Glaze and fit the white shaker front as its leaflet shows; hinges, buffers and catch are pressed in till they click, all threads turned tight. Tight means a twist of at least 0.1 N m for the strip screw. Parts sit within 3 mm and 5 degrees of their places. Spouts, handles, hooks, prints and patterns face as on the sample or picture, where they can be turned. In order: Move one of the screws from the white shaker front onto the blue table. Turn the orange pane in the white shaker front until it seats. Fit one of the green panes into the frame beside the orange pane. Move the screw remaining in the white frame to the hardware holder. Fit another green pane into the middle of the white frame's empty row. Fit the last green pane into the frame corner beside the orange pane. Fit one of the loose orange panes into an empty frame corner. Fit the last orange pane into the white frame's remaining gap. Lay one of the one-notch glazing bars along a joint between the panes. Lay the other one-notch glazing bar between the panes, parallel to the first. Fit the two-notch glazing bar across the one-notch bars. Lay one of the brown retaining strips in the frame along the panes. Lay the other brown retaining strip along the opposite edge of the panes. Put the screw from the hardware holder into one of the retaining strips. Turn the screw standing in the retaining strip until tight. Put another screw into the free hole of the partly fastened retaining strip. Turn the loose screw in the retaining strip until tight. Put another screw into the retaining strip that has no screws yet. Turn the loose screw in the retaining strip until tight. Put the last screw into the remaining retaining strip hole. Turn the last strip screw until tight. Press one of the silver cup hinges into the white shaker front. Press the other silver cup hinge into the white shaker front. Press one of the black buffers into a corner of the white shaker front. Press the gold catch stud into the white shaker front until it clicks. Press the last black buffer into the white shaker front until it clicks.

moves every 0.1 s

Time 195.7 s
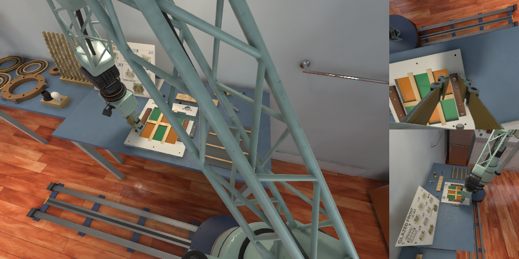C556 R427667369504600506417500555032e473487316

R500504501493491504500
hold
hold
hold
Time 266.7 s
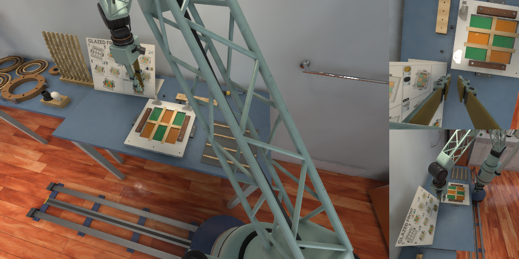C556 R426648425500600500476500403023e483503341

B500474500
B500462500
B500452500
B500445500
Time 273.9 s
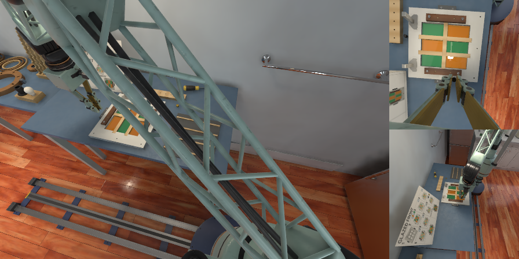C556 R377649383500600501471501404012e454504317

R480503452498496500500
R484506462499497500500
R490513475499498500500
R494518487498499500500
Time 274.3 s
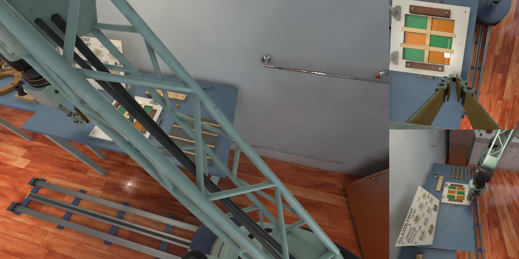C556 R370651367500600502475502403012e449502308

R497521494
R499521498
R500521499
R500521500
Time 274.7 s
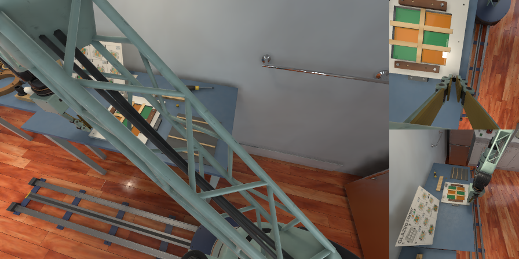C556 R369661364501600500476500403012e446507309

R500519500
R500513500
R500506500
hold
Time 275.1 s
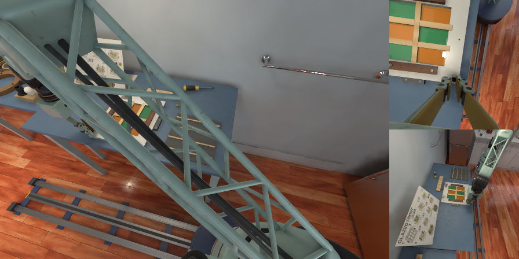C556 R369667364500600500476500403012e445510311

hold
R500503500
R500506500500499500500
R500507500
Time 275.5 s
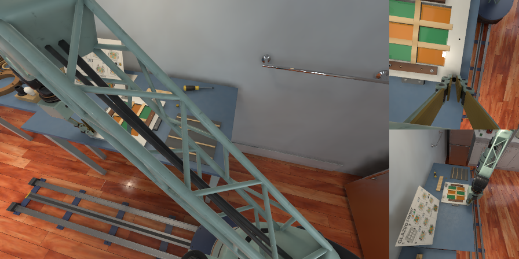C556 R369668364500600500476500403012e444510311

R500505500
R500503500
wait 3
R500503500
R500506500
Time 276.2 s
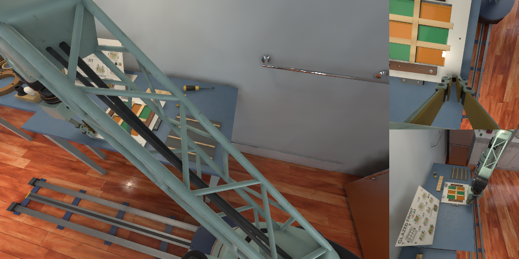C556 R369670364500600500477500403012e444511311

R500509500
R500513500
R500515500
R500517500
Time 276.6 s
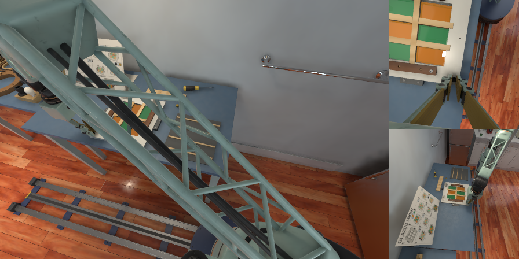C556 R369670364500600500477500403012e443512312

R500519500
hold
R500514499
R500509499
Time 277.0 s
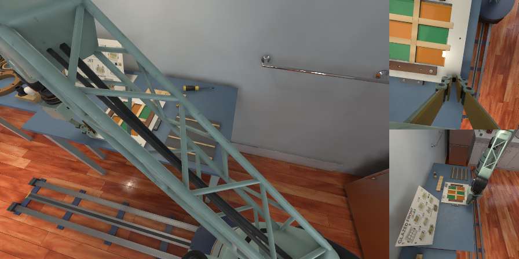C556 R369670364500600500477500403012e443511312

R501508499
hold
hold
R500508500500500500510
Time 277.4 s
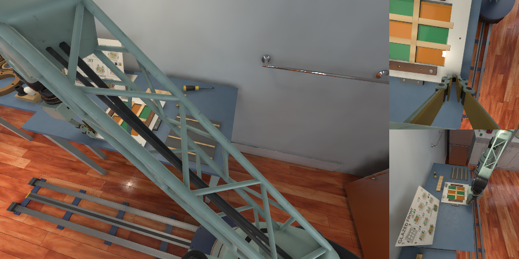C556 R369670364500600500476500403012e444511311

R500508500500500500506
hold
hold
R500504499
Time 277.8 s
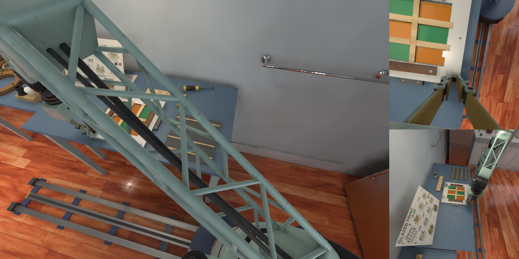C556 R369671364500600500476500403018e444511311

R500501499
R500499500
R500498500
hold
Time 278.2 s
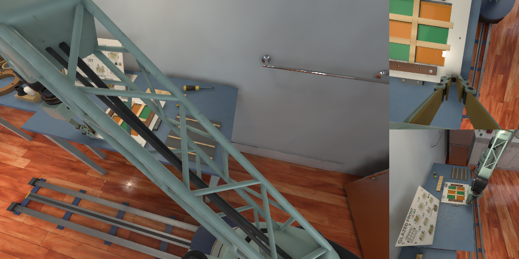C556 R369670364500600500477500403018e444511311

hold
hold
R501500500500500500493
hold
hold
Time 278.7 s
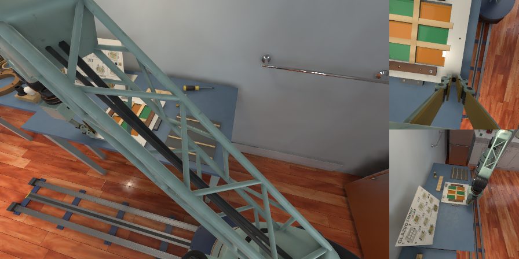C556 R369670364500600500476500403013e444511311

hold
hold
hold
R500499500
R500498500
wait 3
R499498500500500500517
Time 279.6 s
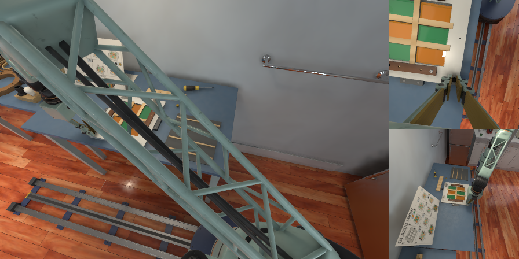C556 R369670364500600500477500403013e444511311

hold
hold
hold
R501496500
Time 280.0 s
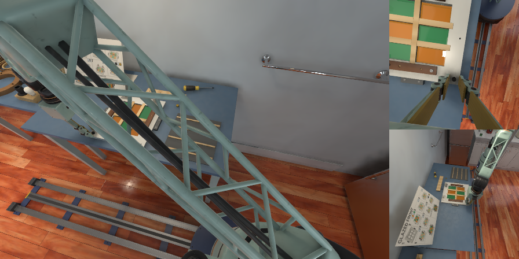C556 R369669364500600500477500403030e444510311

R501486500
R510480505
R527483513
R543490521
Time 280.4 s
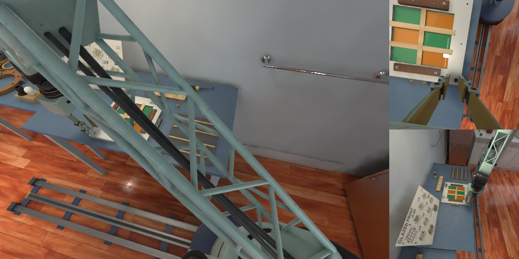C556 R372663365500600501477501403030e449505311

R552496525
R555499527
R556500527
R556499528
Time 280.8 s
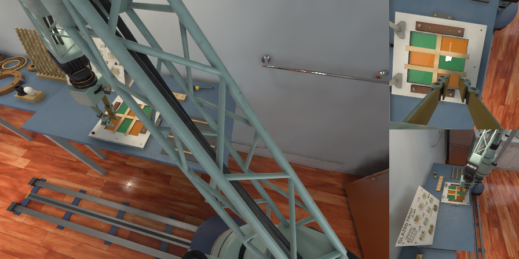C556 R398662378498600500477500403030e463497318

R557500527
R556500528
R556500528
R556500528
